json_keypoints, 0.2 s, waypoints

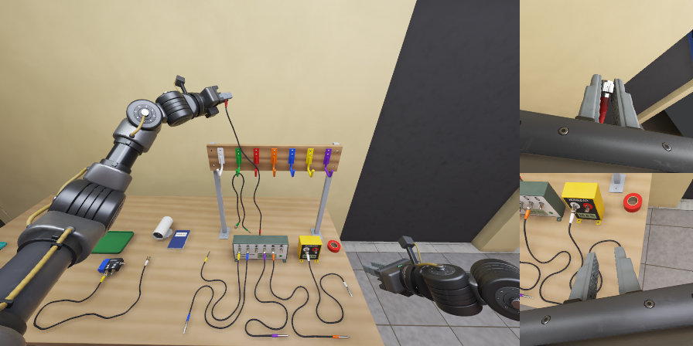R 492 -347 229, 67 23 -71, 33 -94 0, 22. L 845 116 664, 84 -54 0, -46 -71 53, 14. Base. Head 0 31. Camera 140 0 787, 85 0 -52, 0 -100 0
{"right": {"points": [411.5, -374.3, 313.8, 484.8, -327.0, 228.9, 498.5, -366.4, 228.9]}, "left": {"points": [744.4, 181.2, 664.2, 837.3, 103.8, 673.1, 852.9, 127.9, 655.1]}, "base": [0.0, 0.0, 0.000], "head": [-0.001, 0.549]}

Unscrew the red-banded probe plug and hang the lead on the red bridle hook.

{"right": {"points": [411.5, -374.4, 313.7, 484.9, -327.1, 228.7, 498.5, -366.5, 228.8]}, "left": {"points": [744.6, 181.3, 664.4, 840.6, 108.8, 669.6, 849.8, 123.0, 658.9]}, "head": [-0.004, 0.551]}
